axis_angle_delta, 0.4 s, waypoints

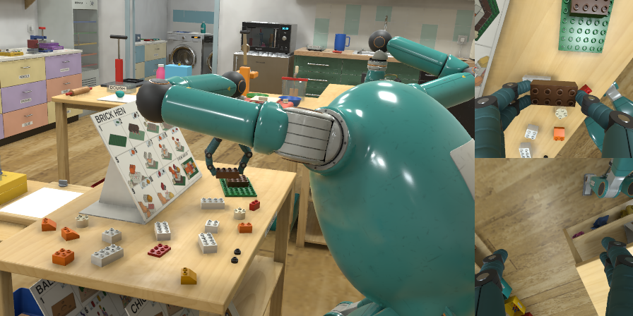R 248 -461 944, 0 0 -100, 0 100 0, 126, tips 0 -75 146, 12 74 147, -12 74 147. L 437 39 825, 1 0 -100, -69 -73 -1, 57, tips 0 37 145, 12 -38 147, -12 -38 147. Base. Camera -402 1117 1251, 58 -77 -28, -79 -61 5

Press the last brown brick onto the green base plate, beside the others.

right position: 0.0 0.0 0.0; rotation: 0.93 -0.37 0.03 0.1
left position: 3.2 -9.4 -2.2; rotation: -0.59 -0.49 -0.64 0.8; gripper: 4.3; thumb: 0.0 -2.5 -0.7; index: 0.0 2.1 -0.4; middle: 0.0 2.1 -0.4
base: 0.0 0.0 0.0
